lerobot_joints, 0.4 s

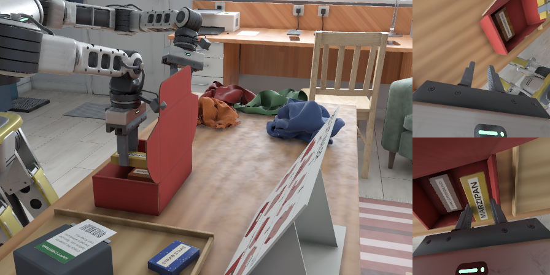R joints 94 49 -109 116 86 -75 81, 385 -188 115, -1 -1 -100, -25 -97 1, 39. L joints 76 40 -74 87 101 -84 -16, 475 128 177, -12 -41 -91, -86 -42 30, 30. Torso joints 418. Base. Camera 579 -1168 534, -2 93 -35, 100 2 1
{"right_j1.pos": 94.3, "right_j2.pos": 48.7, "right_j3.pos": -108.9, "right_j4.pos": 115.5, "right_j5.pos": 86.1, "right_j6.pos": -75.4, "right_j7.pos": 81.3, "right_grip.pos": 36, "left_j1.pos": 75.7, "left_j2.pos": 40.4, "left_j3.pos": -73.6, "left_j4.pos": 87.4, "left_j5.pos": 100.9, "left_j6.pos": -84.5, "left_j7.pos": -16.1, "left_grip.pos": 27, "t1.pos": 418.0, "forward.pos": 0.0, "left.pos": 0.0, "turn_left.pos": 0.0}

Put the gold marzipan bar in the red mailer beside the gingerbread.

{"right_j1.pos": 85.9, "right_j2.pos": 42.1, "right_j3.pos": -112.2, "right_j4.pos": 108.9, "right_j5.pos": 78.7, "right_j6.pos": -67.5, "right_j7.pos": 84.0, "right_grip.pos": 27, "left_j1.pos": 75.6, "left_j2.pos": 40.4, "left_j3.pos": -73.6, "left_j4.pos": 87.4, "left_j5.pos": 100.9, "left_j6.pos": -84.4, "left_j7.pos": -16.2, "left_grip.pos": 27, "t1.pos": 418.7, "forward.pos": 0.0, "left.pos": -0.1, "turn_left.pos": 0.0}
